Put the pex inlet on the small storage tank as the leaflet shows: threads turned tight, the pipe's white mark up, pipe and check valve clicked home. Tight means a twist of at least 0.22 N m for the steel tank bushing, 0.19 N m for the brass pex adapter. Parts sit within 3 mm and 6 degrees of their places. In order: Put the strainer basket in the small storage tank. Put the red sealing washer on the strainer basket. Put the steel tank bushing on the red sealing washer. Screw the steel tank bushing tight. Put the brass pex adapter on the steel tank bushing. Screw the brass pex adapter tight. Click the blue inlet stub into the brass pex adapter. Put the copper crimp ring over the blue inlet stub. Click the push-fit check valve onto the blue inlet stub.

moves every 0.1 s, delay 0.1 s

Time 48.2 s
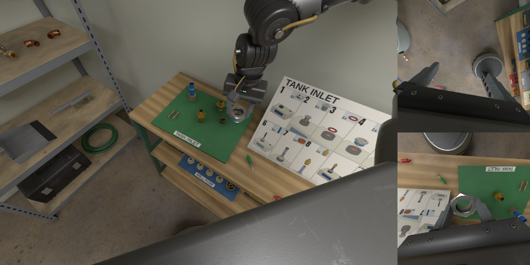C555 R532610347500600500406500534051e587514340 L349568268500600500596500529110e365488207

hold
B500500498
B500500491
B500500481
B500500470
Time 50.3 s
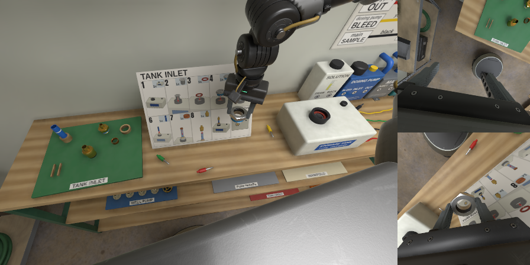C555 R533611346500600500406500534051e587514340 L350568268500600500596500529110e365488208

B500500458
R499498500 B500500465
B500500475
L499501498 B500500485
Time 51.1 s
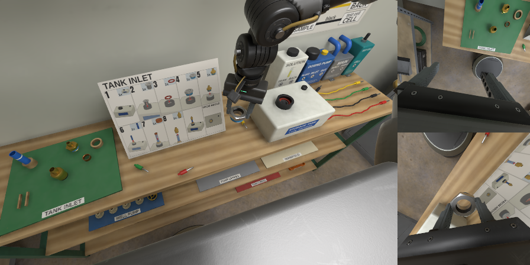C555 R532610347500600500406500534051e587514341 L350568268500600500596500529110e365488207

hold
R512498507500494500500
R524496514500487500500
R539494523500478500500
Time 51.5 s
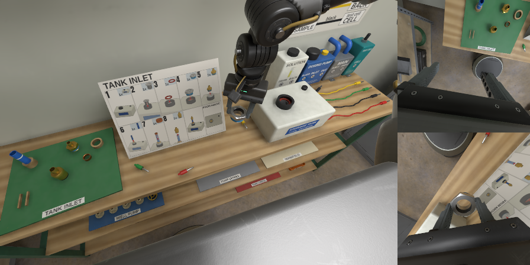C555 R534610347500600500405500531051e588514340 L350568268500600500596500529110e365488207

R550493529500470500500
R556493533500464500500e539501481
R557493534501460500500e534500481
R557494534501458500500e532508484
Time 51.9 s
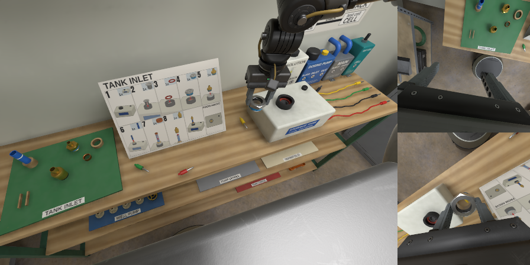C555 R552608358500600499400500492051e603515334 L349568268500600500596500529110e365488207

R556497534501458500500e527512488
R556505533501460500500e519512492
R553514532501462499500e512514497
R542523525501468499500e508521502
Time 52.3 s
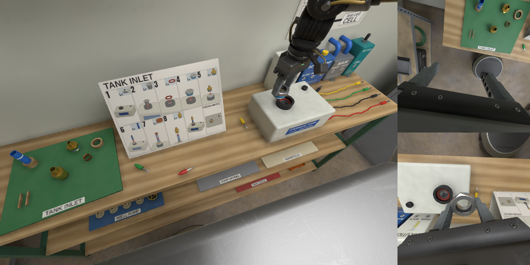C555 R578608374499600500425499434051e615521328 L349568268500600500596500529110e365488207

R528529516501476499500e505524505
R513527508501485499500e504524505
R504520503500491500500e501516504
R500511500
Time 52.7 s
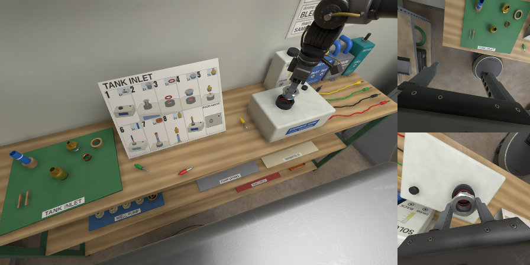C555 R588619379500600500448500414051e617529330 L349568268500600500596500529110e365488207

hold
R499499500
hold
hold
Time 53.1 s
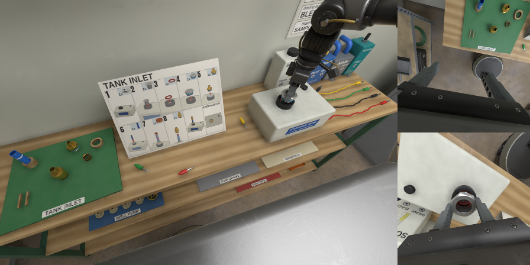C555 R588621380500600500450499413051e617530330 L349568268500600500596500529110e365488207

R500500500
R499501499
R499502499
R499503499
R500504499
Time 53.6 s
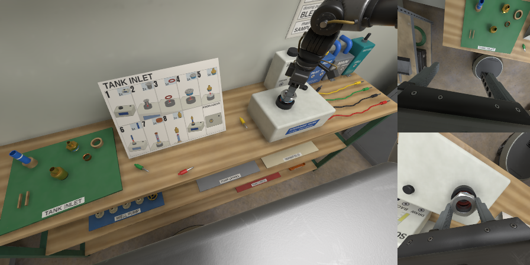C555 R588622379500600500450499413051e617530330 L349568268500600500596500529110e365488207

R500504500
R500504500e502506500
R499504500e503509500
R500504500
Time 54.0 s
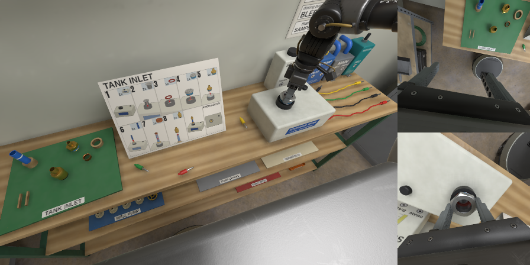C555 R588624379500600500450500413051e617532331 L349568268500600500596500529110e365488207

R500504500
R500505500500500500500
R500500501
R500500500
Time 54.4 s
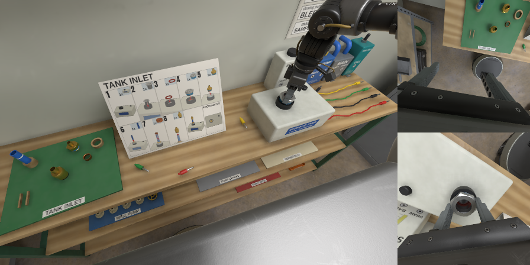C555 R588624380500600500450500413051e617533331 L350568268500600500596500529110e365488208

hold
hold
hold
hold
R500500499500521500500
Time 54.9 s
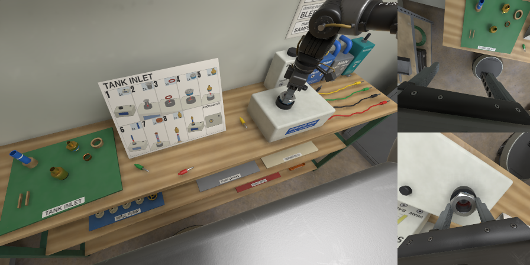C555 R588624380500600500450500413051e617533331 L349568268500600500596500529110e365488207

R500500499500542500500
R500500499500554500500
R500501499500554500500
R500501499500554500500e501504500
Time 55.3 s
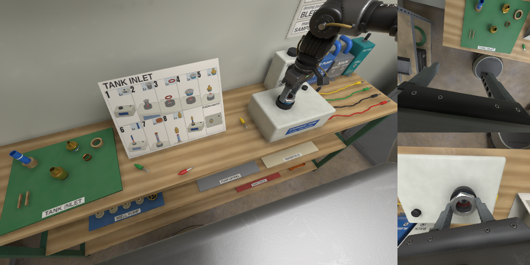C555 R588624379500600500411500454051e618535330 L349568268500600500596500529110e365488207

R500501499500554500500
R500501499500554500500
R500501499500554500500e501504500
R500501499500554500500e500500500
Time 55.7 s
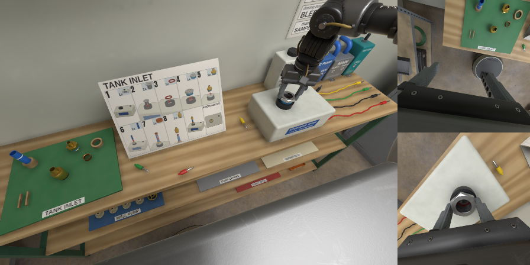C555 R588625379500600500407500537051e619538330 L349568268500600500596500529110e365488207

R500501499500554500500
R499501499500553500500e499502501
R499501499500553500500e498497501
R499501499500554500500
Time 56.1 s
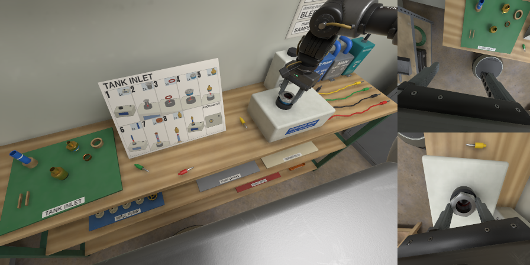C555 R588625379500600500449500586051e619538330 L349568268500600500596500529110e365488207

R499501499500555500500e500501500
R499501499500554500500
R499501499500554501500e500499500
R499501500500554501500
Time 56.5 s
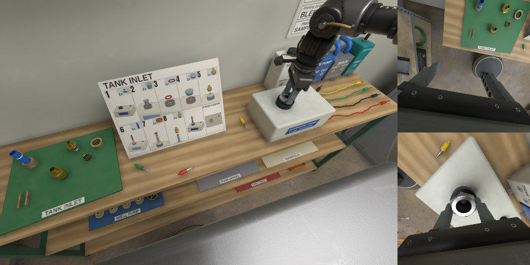C555 R588624379500600500523500597051e619538331 L349568268500600500596500529110e365488207

R499501500500554501500e500500500
R499501500500554501500
R499501500500554501500e499497500
R500501500500553501500
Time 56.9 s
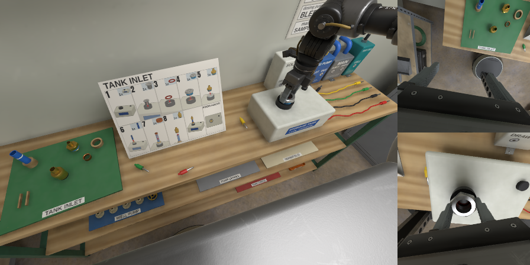C555 R588625379500600500584500553051e619538331 L349568268500600500596500529110e365488207

R500501500500553501500
R500501500500555501500
R500501500500550501516e501504500
R500501500500533501500
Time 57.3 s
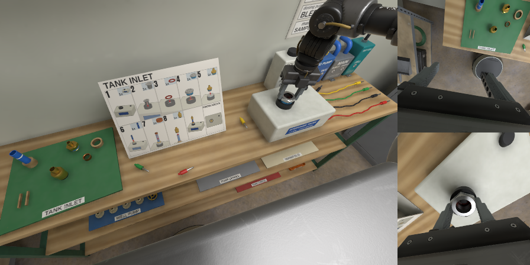C555 R588625379500600500598500481051e619538331 L349568268500600500596500529110e365488207

hold
R500501500
R500500500500496500500
R500500500500477500500
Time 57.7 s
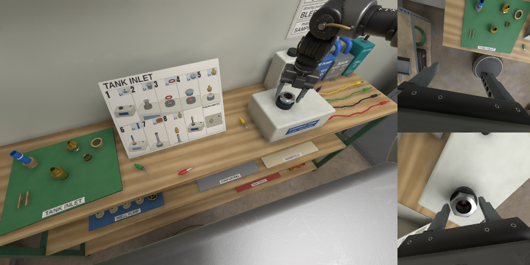C555 R588625379500600500593500463067e619539331 L349568268500600500596500529110e365488207

R499499500500457500500
R499500500500446500500e500493499
R500500500501444500500
R500500500500443500500
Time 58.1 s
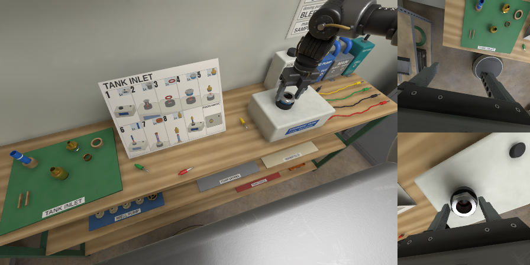C555 R588625379500600500595500530067e619537331 L349568268500600500596500529110e365488207

R501499500500443500500
R500500500500443500500e498492500
R500500500500444500500
R500500500500443500500
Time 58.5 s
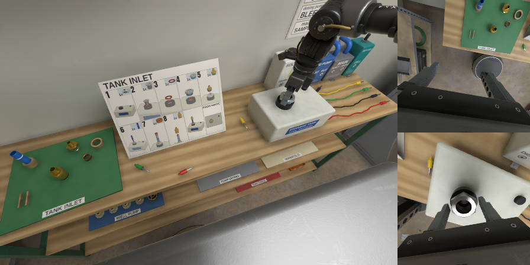C555 R588625379500600500544500590067e618535331 L349568268500600500596500529110e365488207

R500500500501443500500
R500500500501443500500
R500499500500443500500
R500500500500443500500
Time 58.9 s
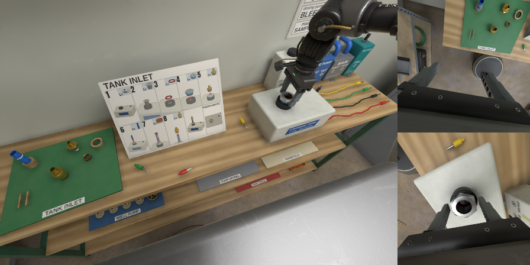C555 R588625379500600500476500597067e618534331 L349568268500600500596500529110e365488207

R500500500500442500500
R500500500500443500500e502503499
R500499500501444500500
R501500499501443500500
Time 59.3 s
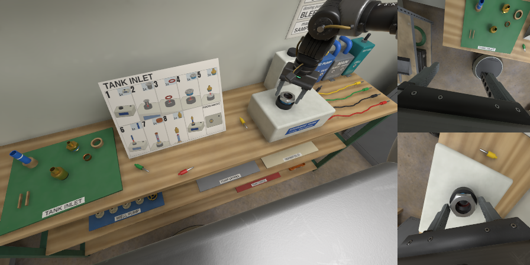C555 R588625379500600500413500549067e617533331 L350568268500600500596500529110e365488207

R500500500500443500500e500500500
R500500500500443500500
R500500500500443500500
R500500500500444500500e500500500
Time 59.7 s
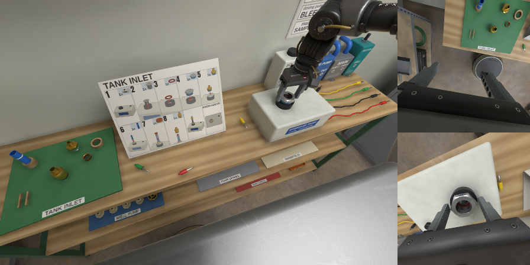C555 R588625379500600500408500461067e617533331 L349568268500600500596500529110e365488207

R500500500500444500500
R501500500500444500500
R500499500500443500500e500500500
R500500500501443500500
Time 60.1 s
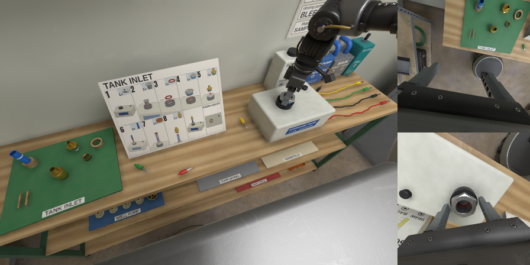C555 R588625379500600500463500407067e617533331 L349568268500600500596500529110e365488207

R500500500500447500500
R500500500500465500500
hold
hold
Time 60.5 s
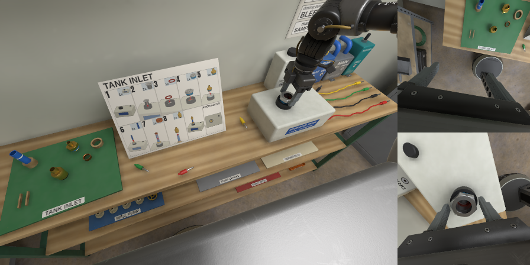C555 R588625379500600500514500401067e617532331 L349568268500600500596500529110e365488207

R500500499500500500476
hold
hold
hold
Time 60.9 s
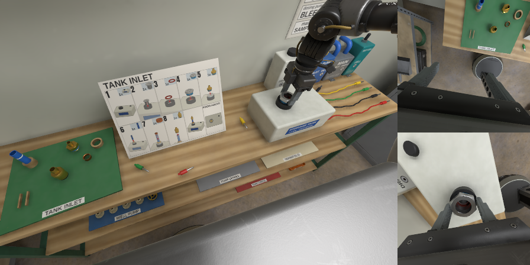C555 R588625379500600500514500401051e617532331 L349568268500600500596500529110e365488207

hold
hold
R500500500500504500500
R500500500500523500490
R500500500500543500500
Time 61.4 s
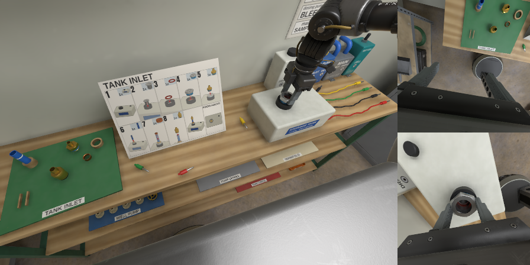C555 R588625379500600500509500400051e617533331 L349568268500600500596500529110e365488207

R500500500500554500500
R500500500500556500500
R500500500500557500500
R500500500500558500500e501504500
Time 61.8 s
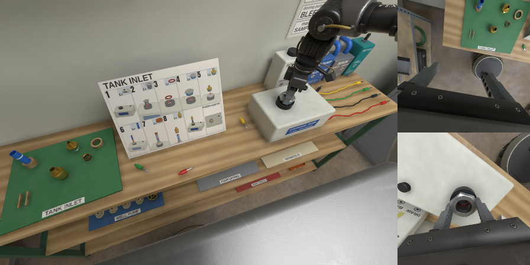C555 R588625379500600500439500421051e618536331 L349568268500600500596500529110e365488207

R500500500500558500500
R500500499500556500500
R500500499500556500500
R500500499500556500500e500500500
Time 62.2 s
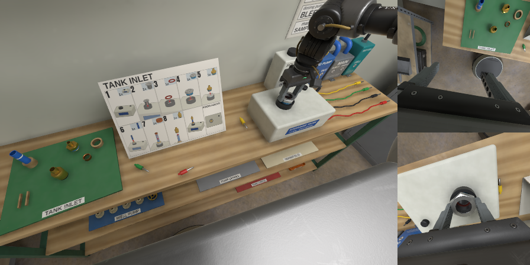C555 R588625379500600500401500490051e619538331 L349568268500600500596500529110e365488207

R500500499500558500500e499495500
R500500499500557500500
R500500499500556500500
R499500500500557500500e500499500
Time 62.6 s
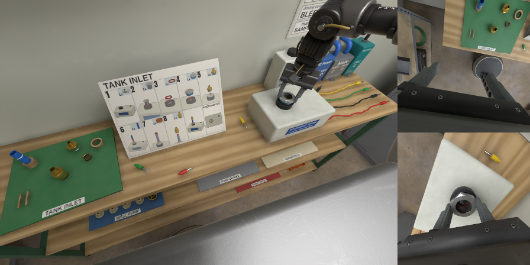C555 R588625379500600500423500564051e619538331 L349568268500600500596500529110e365488207

R499500500500558501500
R499500500500557500500
R499500500500556500500e501499499
R499500500500557500500e499496500
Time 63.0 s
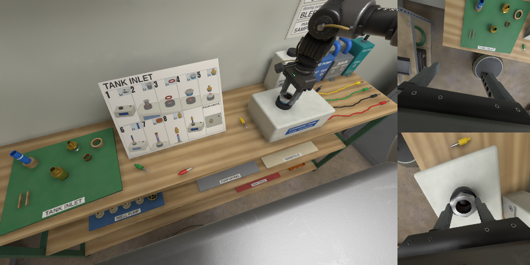C555 R588626379500600500484500599051e619539331 L349568268500600500596500529110e365488207

R499500500500557500500
R499500500500557500500e502503499
R500500500500557500500e501498499
R500500500500557500500
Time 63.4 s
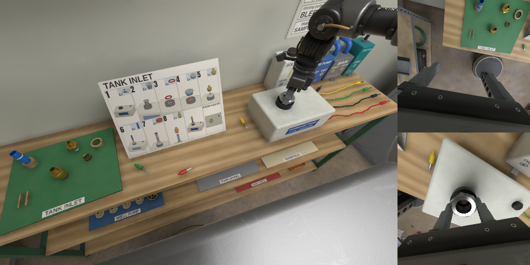C555 R588625379500600500560500580051e618538331 L349568268500600500596500529110e365488207

R500500500500557500500e500501500
R500500500500557500500e501498499
R500499500500558500500
R500499500500554500500e500500500
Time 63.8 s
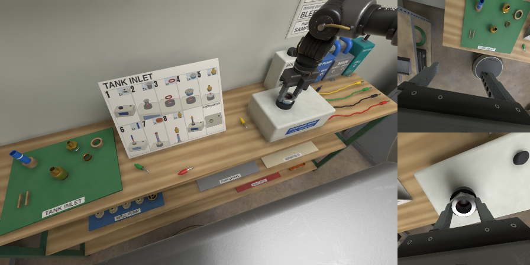C555 R588626379500600500600500503051e619538331 L349568268500600500596500529110e365488207

R500499500500535500500
R500499500500514500500
hold
hold
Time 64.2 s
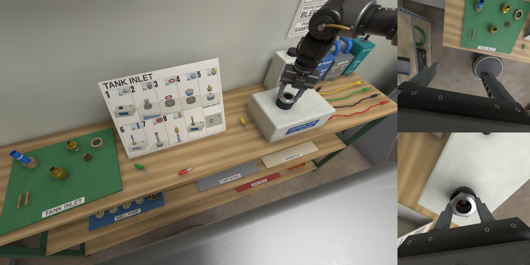C555 R588626379500600500593500462051e619538331 L349568268500600500596500529110e365488207

R500499500500500500517
hold
hold
hold
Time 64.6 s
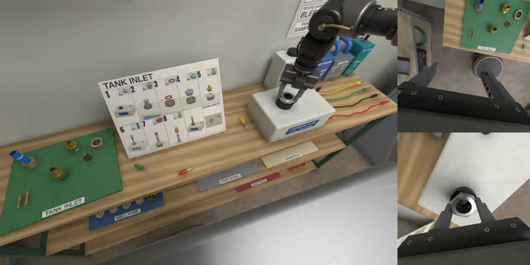C555 R588625379500600500592500462060e619538331 L349568268500600500596500529110e365488207

R500500500
hold
R500500500500496500500
R500500500500478500500
R500500500500457500500
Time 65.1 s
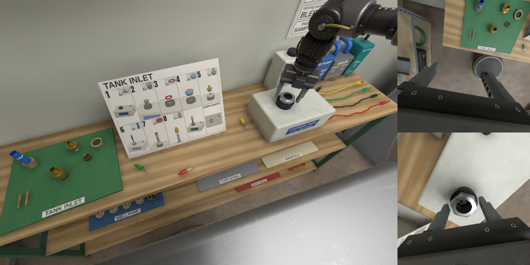C555 R588625379500600500594500467068e619538331 L349568268500600500596500529110e365488207

R500500500500446500500e499495500
R500500500500443500500
R500500500500443500500e498492500
R500500500500444500500
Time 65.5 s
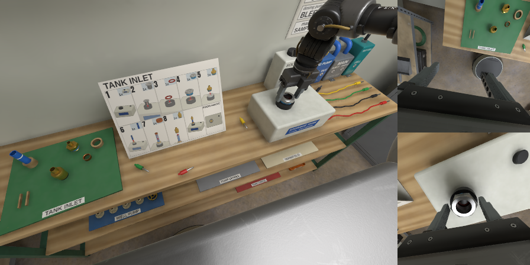C555 R588626379500600500591500541068e618536331 L349568268500600500596500529110e365488207

R500499500500444500500
R500500500500443500500e498493500
R500500500501442500500
R500499500501442500500e501499499
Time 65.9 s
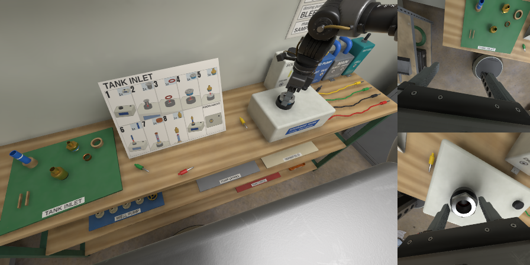C555 R588626379500600500535500594068e617533331 L349568268500600500596500529110e365488207

R500500499500443500500
R501500500500443500500
R500500500500444500500e500500500
R500500500500443500500
